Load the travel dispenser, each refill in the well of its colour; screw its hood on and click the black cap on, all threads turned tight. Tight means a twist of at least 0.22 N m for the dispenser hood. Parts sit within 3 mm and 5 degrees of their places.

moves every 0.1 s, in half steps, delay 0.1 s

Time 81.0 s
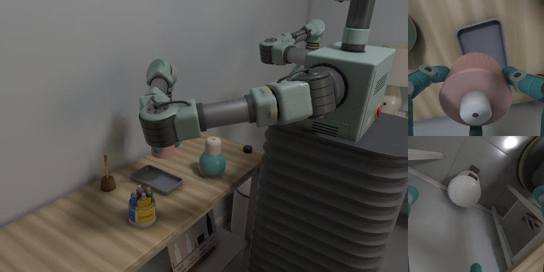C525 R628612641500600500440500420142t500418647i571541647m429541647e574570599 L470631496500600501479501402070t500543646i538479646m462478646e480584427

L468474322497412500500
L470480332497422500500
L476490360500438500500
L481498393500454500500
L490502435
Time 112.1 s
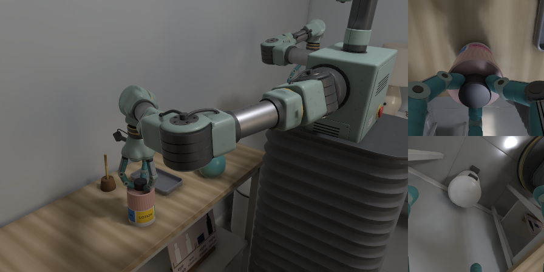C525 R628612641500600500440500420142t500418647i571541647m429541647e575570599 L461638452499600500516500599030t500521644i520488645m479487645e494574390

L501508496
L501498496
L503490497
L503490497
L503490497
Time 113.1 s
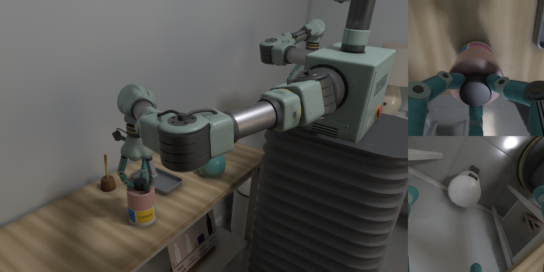C525 R628612641500600500440500420142t500418647i571541647m429541647e575570600 L461637452500600500516500599031t500522645i520489646m479488645e494574389

hold
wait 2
L503498500
L503502500t500478489i471516482m528516483
Lt500492497i489506496m510506496
L503500500t500501500i501500500m499500500
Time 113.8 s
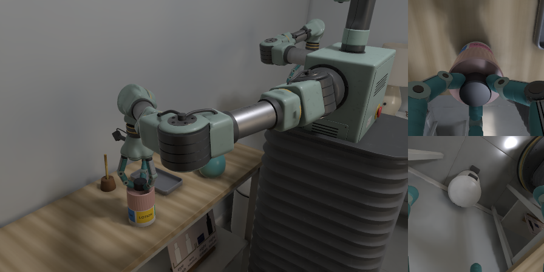C525 R628612641500600500440500420142t500418647i571541647m429541647e575570600 L461637452500600500516500599030t500522645i521489646m479488645e494574389

Lt500502500i502499500m499499500
Lt500503500i503499500m498499500
Lt500503500i503498500m497498500
Lt500508500i507496500m493496500
Li506496500
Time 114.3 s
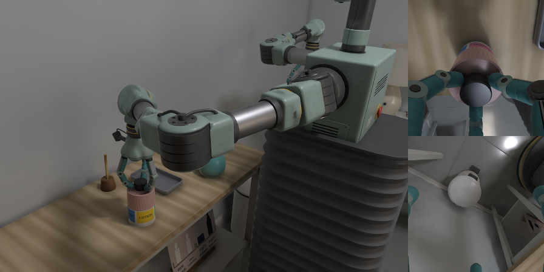C525 R628612641500600500440500420142t500418647i571541647m429541647e575570600 L461637452500600500516500599038t500526646i524487646m476486646e494574390

Lt500505501i504497500m496498501
Lt500502501
L503492500t500505500i504497500m496498500
L503470500t500512500i510494500m490494500
L503440500
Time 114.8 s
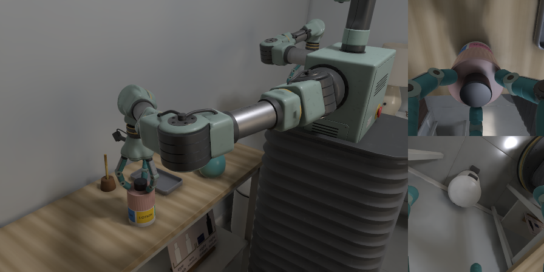C525 R628612641500600500440500420142t500418647i571541647m429541647e575570599 L461636452500600500516500599059t500538646i533481647m467481647e494574390

L507402496
L513378493
L518378490
L521396490
L517432491
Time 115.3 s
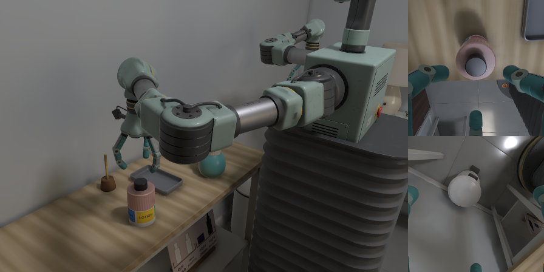C525 R628612641500600500440500420142t500418647i571541647m429541647e575570599 L462618451500600500516500599074t500545646i539478646m461477647e494569389

hold
hold
hold
hold
L503496500
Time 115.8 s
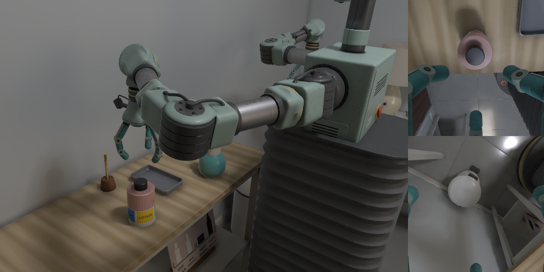C525 R628612641500600500440500420142t500418647i571541647m429541647e575570599 L464612450500600500516500599074t500545646i539478646m461477647e495567388

hold
hold
hold
hold
hold
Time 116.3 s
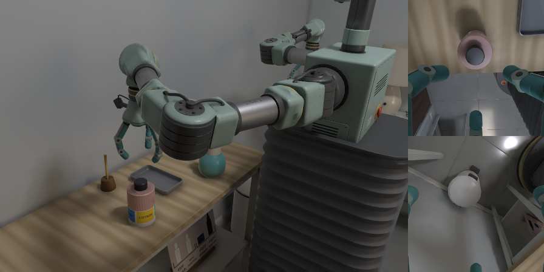C525 R628612641500600500440500420142t500418647i571541647m429541647e575570599 L464612450500600500516500599074t500545646i539478646m461477647e495567388

done
